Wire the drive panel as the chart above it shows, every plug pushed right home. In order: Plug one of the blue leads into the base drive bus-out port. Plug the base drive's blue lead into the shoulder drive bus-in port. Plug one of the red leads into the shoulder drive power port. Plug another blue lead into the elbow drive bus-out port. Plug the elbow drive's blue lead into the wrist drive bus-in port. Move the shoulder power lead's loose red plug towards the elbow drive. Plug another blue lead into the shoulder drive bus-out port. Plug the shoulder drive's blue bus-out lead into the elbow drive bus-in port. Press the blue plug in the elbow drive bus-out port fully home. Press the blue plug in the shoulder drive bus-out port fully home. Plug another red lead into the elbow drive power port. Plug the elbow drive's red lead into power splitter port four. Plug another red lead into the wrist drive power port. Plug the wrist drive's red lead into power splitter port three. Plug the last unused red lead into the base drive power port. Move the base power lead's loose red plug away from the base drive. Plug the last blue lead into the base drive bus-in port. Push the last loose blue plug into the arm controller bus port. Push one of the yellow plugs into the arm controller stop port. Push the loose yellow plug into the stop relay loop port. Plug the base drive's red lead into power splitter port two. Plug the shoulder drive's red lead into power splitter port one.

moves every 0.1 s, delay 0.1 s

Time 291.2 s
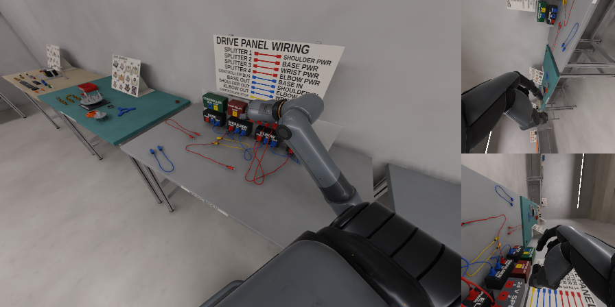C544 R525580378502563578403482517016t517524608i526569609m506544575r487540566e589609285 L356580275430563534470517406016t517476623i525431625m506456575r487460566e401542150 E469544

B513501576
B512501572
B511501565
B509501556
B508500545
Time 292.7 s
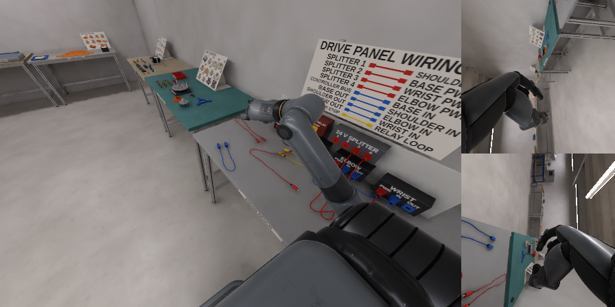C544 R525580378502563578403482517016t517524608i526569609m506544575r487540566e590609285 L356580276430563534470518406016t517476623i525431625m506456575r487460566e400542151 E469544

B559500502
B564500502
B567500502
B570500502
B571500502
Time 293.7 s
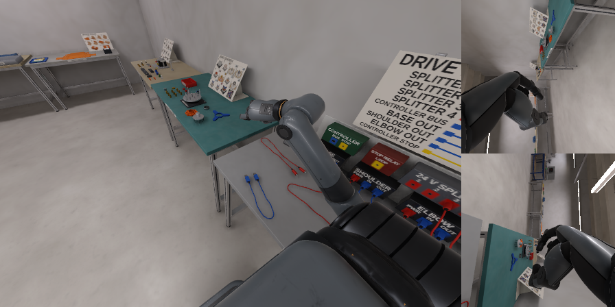C544 R525581378502563578403482517016t517524608i526569609m506544575r487540566e590609284 L356580276430563534470517406016t517476623i525431625m506456575r487460566e401542150 E469544

B554500501
B547500501
B540500501
B532500501
B524500500
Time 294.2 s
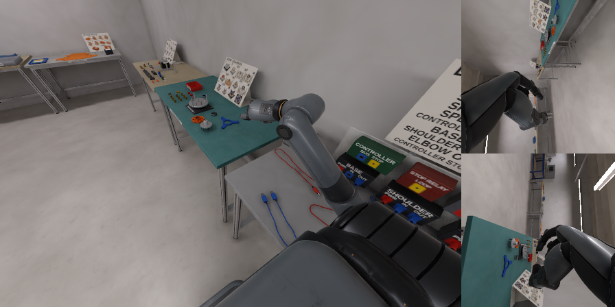C544 R525581378502563578403482517016t517524608i526569609m506544575r487540566e590609284 L356580275431563534470517406016t517476623i525431625m506456575r487460566e401542150 E469544

B515500500
hold
B502500493
B502500481
L501500500 B505500466
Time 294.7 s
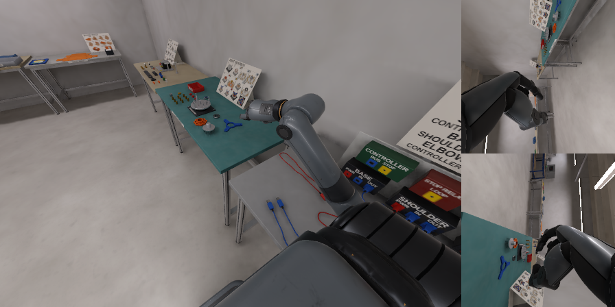C544 R525581378502563578403482517016t517524608i526569609m506544575r487540566e590609284 L356580276430563534470517406016t517476623i525431625m506456575r487460566e401542151 E469544

R501502503 L500501504 B507500453
R501502503 B509500443
B511500435
R502499499 L502499500 B512500429
B513499425
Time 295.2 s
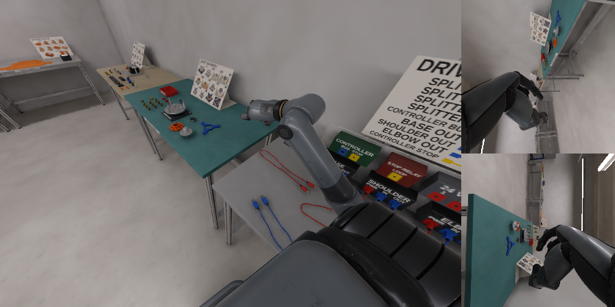C544 R526581378502563578403482517016t517524608i526569609m506544575r487540566e590609284 L356580276431563534470517406016t517476623i525431625m506456575r487460566e401542151 E469544

B513499422
B513499423
B512499427
B511499433
B510500440
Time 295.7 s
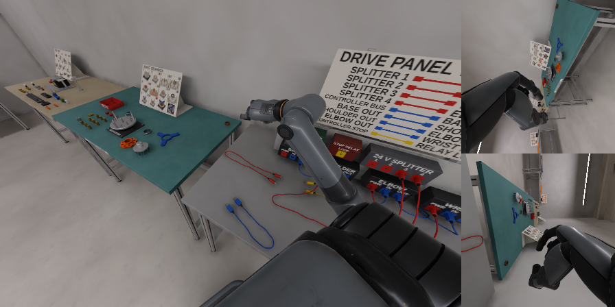C544 R526581378502563578403482517016t517524608i526569609m506544575r487540566e590609284 L356580276431563534470517406016t517476623i525431625m506456575r487460566e400542151 E469544

B509500450
R499500500 L499500499 B507500461
B504500474
R499499499 L499500498 B502500488
R499499498 L500500496
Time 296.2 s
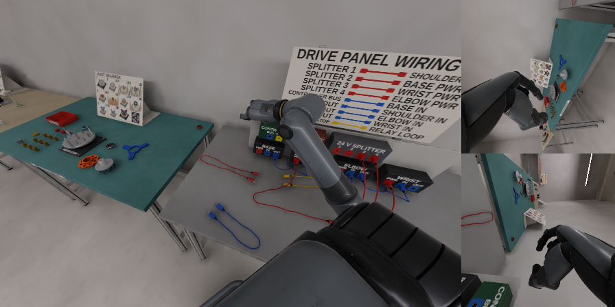C544 R526581378502563578403482517016t517524608i526569609m506544575r487540566e590609284 L356580276430563534470517406016t517476623i525431625m506456575r487460566e400542150 E469544

hold
hold
hold
hold
hold
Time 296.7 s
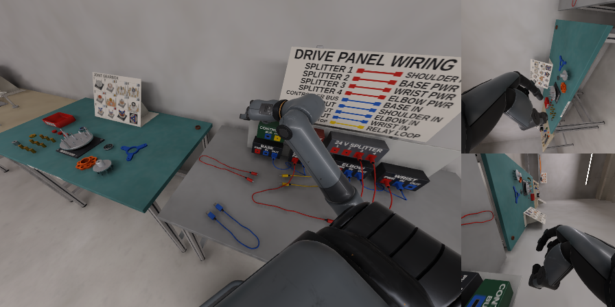C544 R525581378502563578403482517016t517524608i526569609m506544575r487540566e590609285 L356580275430563534470517406016t517476623i525431625m506456575r487460566e401542151 E469544

L500499500
hold
hold
hold
E488500
E462500
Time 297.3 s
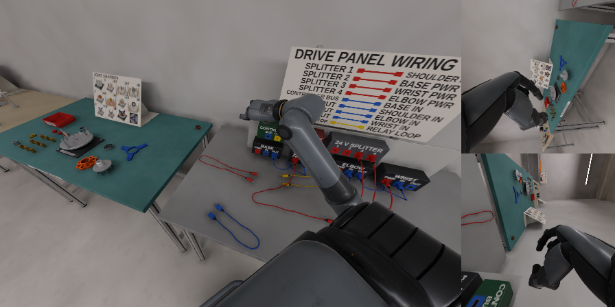C544 R525581378502563578403482517016t517524608i526569609m506544575r487540566e590609284 L356580276430563534470517406016t517476623i525431625m506456575r487460566e401542151 E469544

E429500
E405500
E399500
E415500
E447500
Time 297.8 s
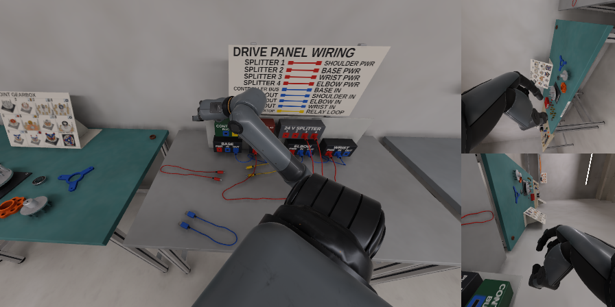C544 R472581377475563574403482483016t517524608i526569609m506544575r487540566e564609311 L348580223423563508504517402016t517476623i525431625m506456575r487460566e433542121 E449544

hold
hold
hold
hold
hold
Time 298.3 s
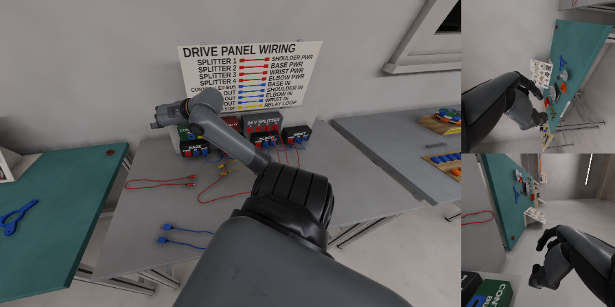C544 R444581369462563568408482465016t517524608i526569609m506544575r487540566e548609322 L351580194423563494522517404016t517476623i525431625m506456575r487460566e454542110 E438544

hold
R504513497494510497500
R509526495488521494500
R510529494484526494500
R509527494483528495500
R508526496482529497500
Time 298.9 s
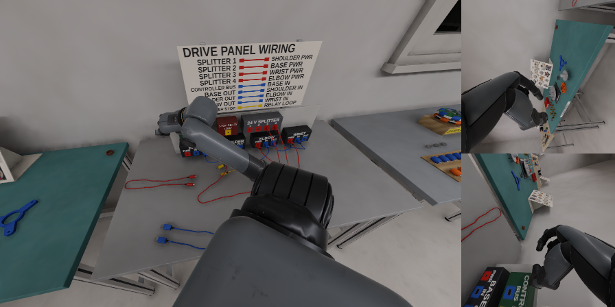C544 R449591367487577563401486497016t517524608i526569609m506544575r487540566e546611320 L351580194423563494522517404016t517476623i525431625m506456575r487460566e453542110 E438544

R508525497482529499500
R508524497481528501500
R509523497481528503500
R509523498482528504500
R510522499483529506500
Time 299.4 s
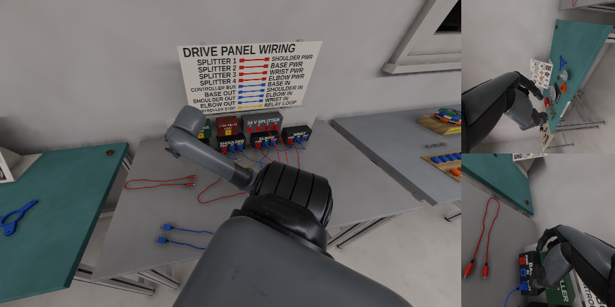C544 R454605364512594532415493552016t517524608i526569609m506544575r487540566e536616316 L351580194423563494522517404016t517476623i525431625m506456575r487460566e454542110 E438544

R510523498484529508500
R511523498485528510500
R512524498487528512500
R513525497488529514500
R514526496489529515500
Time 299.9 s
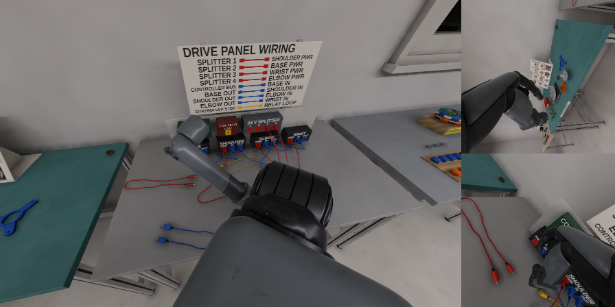C544 R460618362501600499454501589016t517524608i526569609m506544575r487540566e531623304 L351580194423563494522517404016t517476623i525431625m506456575r487460566e454542110 E438544

R514528496491528516500e517506466
R514532498494527516500e534500473
R514533499495525516500e538496477
R509529503497518512500e525496482
R504523507499510506500e514496493
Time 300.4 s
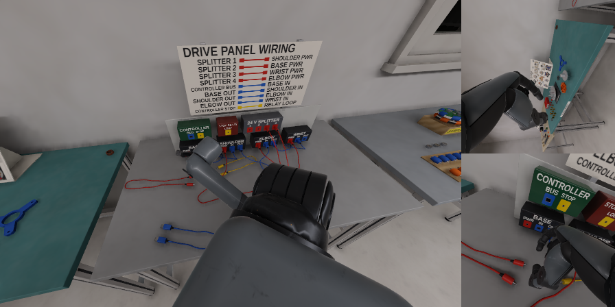C544 R466634360470595493500508600016t517524608i526569609m506544575r487540566e541626287 L351580194423563494522517404016t517476623i525431625m506456575r487460566e453542110 E438544

R500513506500504502500e507498500
R500505503e503499501
Re501500500
hold
hold
